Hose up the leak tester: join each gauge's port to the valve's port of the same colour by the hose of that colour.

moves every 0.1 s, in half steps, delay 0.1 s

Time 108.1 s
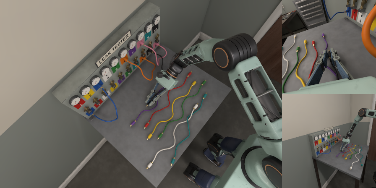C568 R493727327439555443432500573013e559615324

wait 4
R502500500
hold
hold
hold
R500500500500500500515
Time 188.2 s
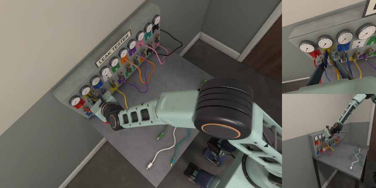C568 R427682322437556555566500576013e530580272

R484492524503502505500
R492496511502502502500
R497498504500502500500
R502498498500500498500
R503500496
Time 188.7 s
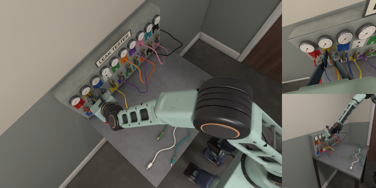C568 R427682322438556555566500575013e530579272

R503500496500500500500
hold
hold
R503500496500500500516
hold
hold
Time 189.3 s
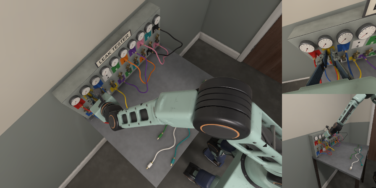C568 R427682322438556555566499575016e530579271

hold
R505496495
R514490486
R528478476500498500500
R544470467500496500500
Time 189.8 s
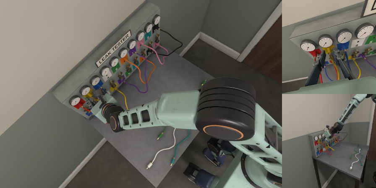C568 R429681320438556555566499575030e531577270

R561470466504488503500
R577486466507478507500
R584502471507472509500
R582512471505468509500
R576518470505468509500
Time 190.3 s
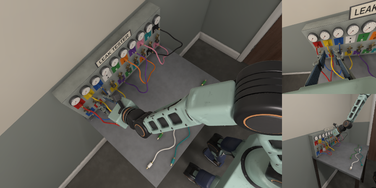C568 R446676311428551547554499584030e545567273

R572520471503468509500e545504556
R571526473501468506500e543510560
R575532474501468504500e542516562
R584540470501464504500e543524570
R597552468500458502500
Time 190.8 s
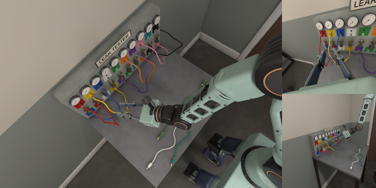C568 R466682303414545525527499596030e557568287

R607562467498452500500
R609568468498452498500
R609572468501452494500
R609576470502452490500
R606574471502454486500
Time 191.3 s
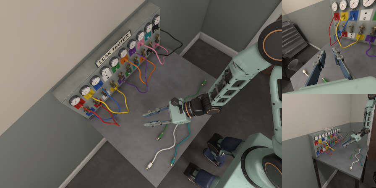C568 R494697294412545488486500599030e571579308

R602574472505454485500
R577568478505464485500
R533556487504480490500
R505538493
R498518498
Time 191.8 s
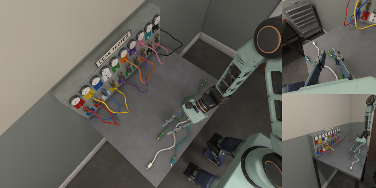C568 R515714287425554462454500589030e575589317

hold
hold
R494502501500490498500
R486506498500478498500
R476514496500466498500
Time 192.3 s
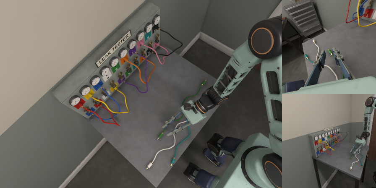C568 R514717287427555459451500587030e573590317

R473522493500458500500
R475538492500464500500
R479548490500476500500
R489542494502488500500
R496528497
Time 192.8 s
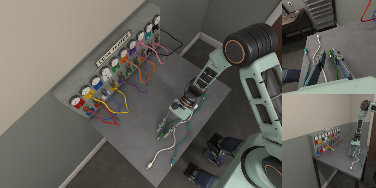C568 R508725285444555439427501568030e559599318

R500514500
hold
hold
R500502502500500498490
R500502502500500498490
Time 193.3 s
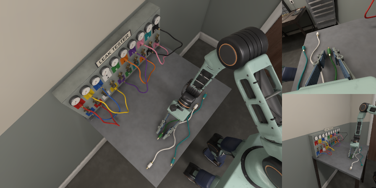C568 R508728284445556438425500567030e558603319

R500502500500502500471
hold
hold
hold
R502500500
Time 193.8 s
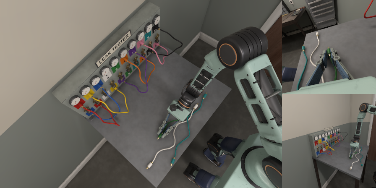C568 R508728284444555438426500567014e558603319

hold
R500488502
R500466502
R496450512502510498500
R491444531505528495500
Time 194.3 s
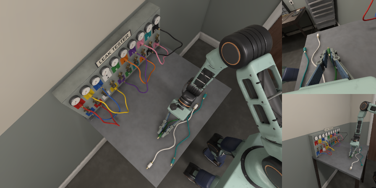C568 R508724285444556439427500568013e559600318

R487452551507544493500
R486466560505550493500
R485476564503552492500
R485478566503552494500
R487476567503554496500
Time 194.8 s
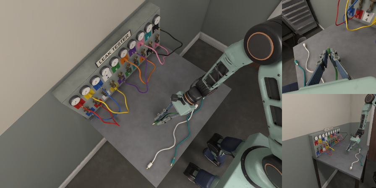C568 R504714300429563470461501592013e567584311

R489476567500554498500
R490476569500554498500
R490474569500552502500
R490472569501554504500
R494472570501554506500
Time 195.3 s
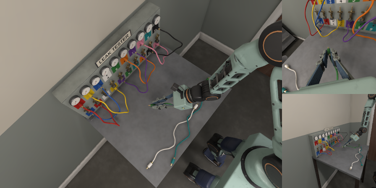C568 R501707318423564507510501599013e570577305

R497472566503554507500
R501470565505554509500
R510468550506552511500
R526464527506548511500
R524468514507538507500
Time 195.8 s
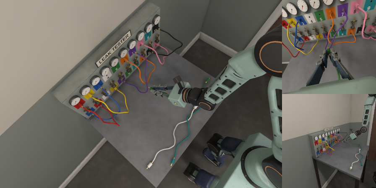C568 R502699334431557545555500583013e564573298

R506480513505522505500
R492492513502510502500
hold
R498498502
hold
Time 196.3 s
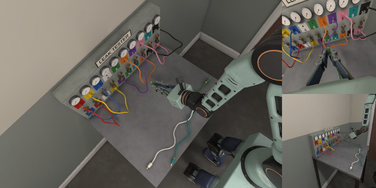C568 R503695336437554557567500574013e560571294

hold
R486492500
R468486497
R452480496502500498500
R440474498
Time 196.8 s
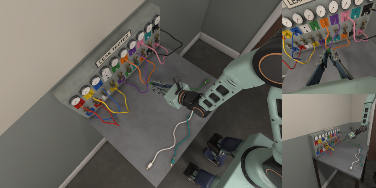C568 R499693336437554557567500574013e560570292

R432474507
R433480515
R437488526
R441496535
R446508544
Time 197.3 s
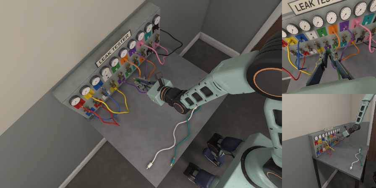C568 R481688340438553557567499574013e555568286

R454518547
R475538542
R494554537
R507564534
R511566530
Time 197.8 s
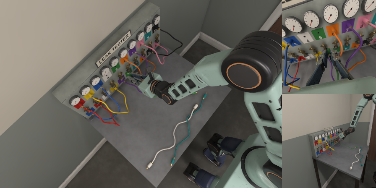C568 R474697352438553557567499574013e549578294

R513566529
R513566529
R505560531
R494548536500500502500
R489530529
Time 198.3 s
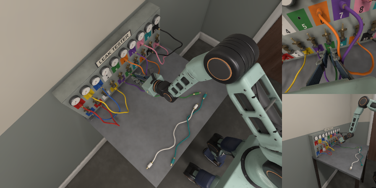C568 R475714360437553557567499574013e545593305

R486512520
R490502511
hold
hold
hold
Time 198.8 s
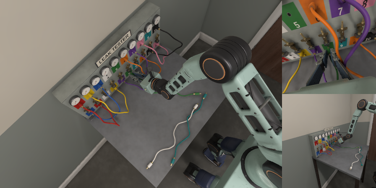C568 R473717363437553557567499574013e544598308

hold
R495500503
R492500509500498500500
R490500509
R490498509
R488498510502500502500
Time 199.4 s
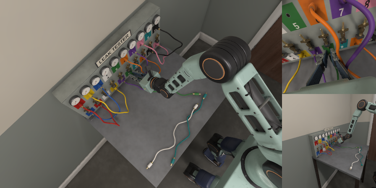C568 R472717365437553557566499575013e544598308

R488496512
R488494510
hold
hold
R488494510503500505500
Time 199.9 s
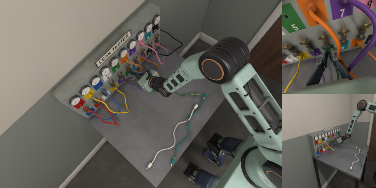C568 R470717366437553557567499575013e544599308

R481492515
R474490522505500505500
R469486525507500507500
R469486525
R469484525507498507500
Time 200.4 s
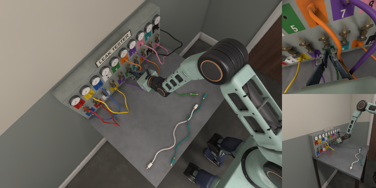C568 R469717367437553557567499574013e543600308

R469484527
R471486526
R481490517505500505500
R490494509502500502500
R497498504500500500500
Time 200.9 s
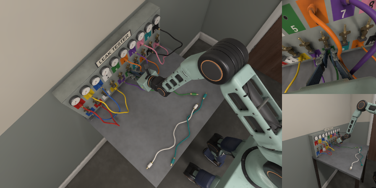C568 R469717367437553557567499574013e543600308

R502500498500500500500
R502502498
hold
hold
R502502498498500500516
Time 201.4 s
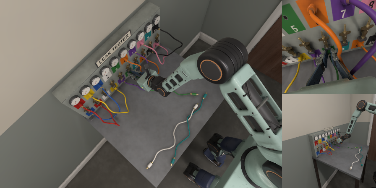C568 R469717367437553557567499574013e543599308

hold
hold
hold
hold
hold
R505494497
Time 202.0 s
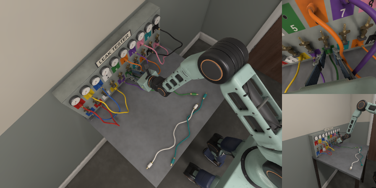C568 R470717367437553557567500574029e543599308

R510486489
R515472480
R514454476
R511440473
R507436473
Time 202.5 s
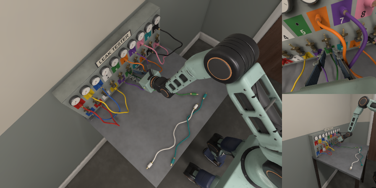C568 R473710362437553557567500574029e545593306

R503436472
R499438469
R497440467
R498440465
R502444464
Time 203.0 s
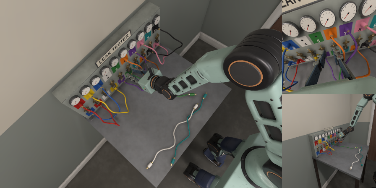C568 R473692354437553557567500574029e550578295

R507448459
R520460455
R536476453
R546488455
R550496458
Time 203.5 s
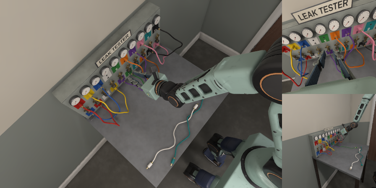C568 R479682342437553557567500574029e556566283

R554502456500506498500
R556504457500516498500e504486474
R559510463500530500500
R564520480500544500500
R572530494498552498500
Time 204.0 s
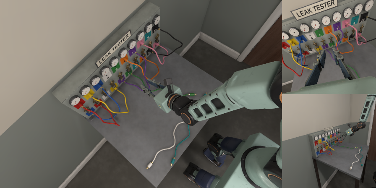C568 R494683332447553566578500563029e558562277

R578534505498554498500
R585534510498556500500
R587536513500556500500
R587536511500556498500
R590534509498556498500
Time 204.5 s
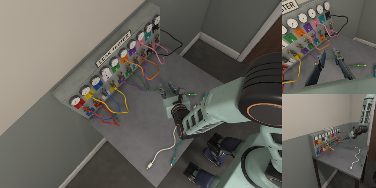C568 R516691333485554583598499518029e547567275

R590532507498556500500
R591532503498554500500
R587532500500552500500e481532529
R581532499500550500500
R562534502498540500500
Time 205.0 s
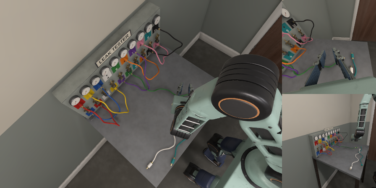C568 R540700334526555579595499469029e539574279

R533536508498520500500
R515528507
R503514505500502500500
hold
hold
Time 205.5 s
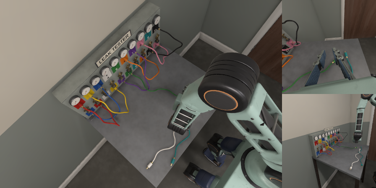C568 R547707336538555574590499455029e536581285

hold
R494504497498506502500
R489508494495516503500
R481516491493530505500
R476522488491538507500
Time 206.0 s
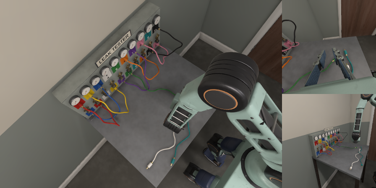C568 R546708335543557570585499448029e536582286

R474524486490542509500
R474524486490544509500
R476524486490542509500
R478522488492538509500
R483516491497528508500
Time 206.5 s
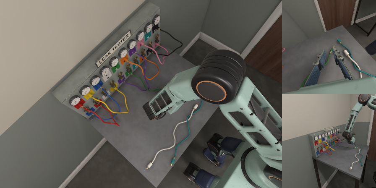C568 R539714331561566544559499419029e535588292

R491510494497518506500
R494504497
R498502500500502502500
hold
hold
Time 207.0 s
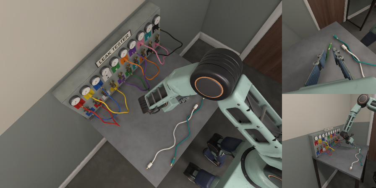C568 R537716330563569535549500413029e535591295

R507500505500510500500
R514502511500522500500
R524506516500536500500
R529510519500544500500
R533516522500548498500
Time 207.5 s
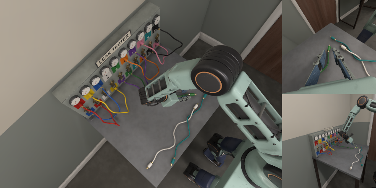C568 R541717332569569522531500405029e536594299

R533522522500548500500
R528534517500538500500
R522544512500526500500
R513540506500514500500
R506528503
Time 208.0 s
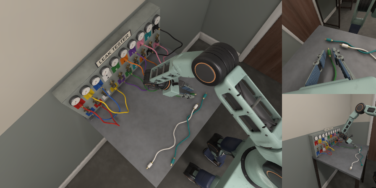C568 R548725336573568497496499400029e540605310

hold
hold
hold
R500500500
R500500500500500500471
hold
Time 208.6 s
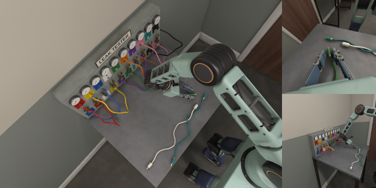C568 R548728336573568497496500400029e540608311

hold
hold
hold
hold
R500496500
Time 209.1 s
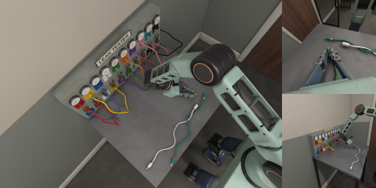C568 R548728336573568497496500400014e540608311

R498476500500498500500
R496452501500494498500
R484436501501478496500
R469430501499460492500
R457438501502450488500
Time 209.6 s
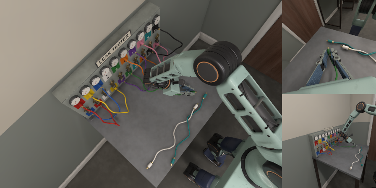C568 R547719337574568502503500400015e541601308

R455450503504446488500
R455456503504446490500
R453456502503446492500
R451458502503446494500
R449458502503446494500
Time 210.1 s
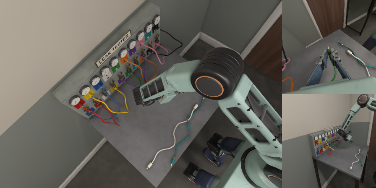C568 R535705338569561540550500414014e535590294

R451456502503446496500
R449458502504444499500
R447458501502444498500
R445460501502446498500
R445460501500446500500
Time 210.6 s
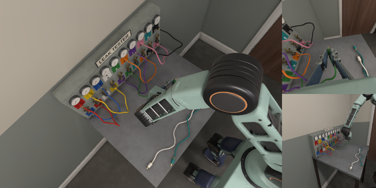C568 R521693338541558571587500450013e538578282

R445460499500446502500
R445462499498446502500
R441464500498446502500
R441466500496446499500
R439468500496444499500
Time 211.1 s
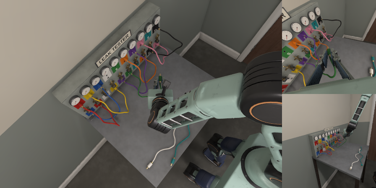C568 R506683338501559581600500499013e548566275

R439470500494444499500
R437472502494444499500
R437474504492446499500
R432476505492446497500
R427484514493448495500
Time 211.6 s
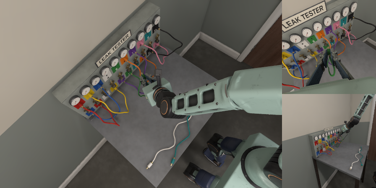C568 R489675338463563568588499548013e561559272

R419494525493450495500
R427516538494468497500
R435532548498486500500
R443536547
R453530541
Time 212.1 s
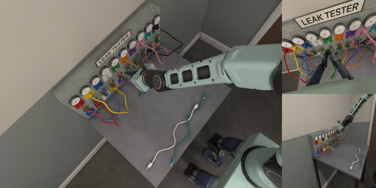C568 R470677346445569548566499575013e559564282

R464518531
R476508522
R486502512
hold
hold
